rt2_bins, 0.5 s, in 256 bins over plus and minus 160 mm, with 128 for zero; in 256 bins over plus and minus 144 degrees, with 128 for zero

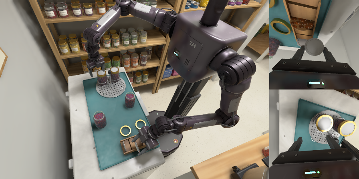R 523 -345 1044, 0 0 -100, -97 -26 0, 86. L 482 219 960, 62 1 -79, -1 100 0, 66. Base. Camera 641 395 1729, -33 -55 -77, -89 44 7

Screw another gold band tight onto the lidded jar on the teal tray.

0 128 129 128 128 128 128 55 128 129 128 128 128 128 116 128 128 134
